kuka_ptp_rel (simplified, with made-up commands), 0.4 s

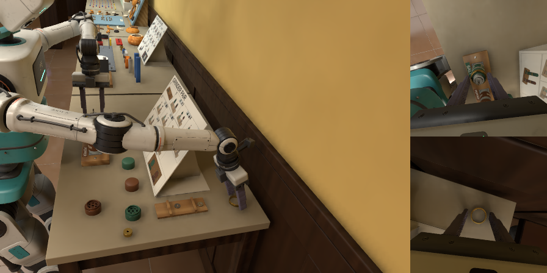R joints 84 25 -97 28 -82 61 -6, 721 -338 16, 33 6 -94, 16 -99 0, 64. L joints 103 49 -96 139 -81 78 -6, 284 126 109, -1 -14 -99, 100 -10 0, 52. Torso joints 362. Base. Camera 320 -1003 693, 31 80 -51, 95 -30 11

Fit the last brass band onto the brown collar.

R: GRIP(42.7)
L: GRIP(58.1)
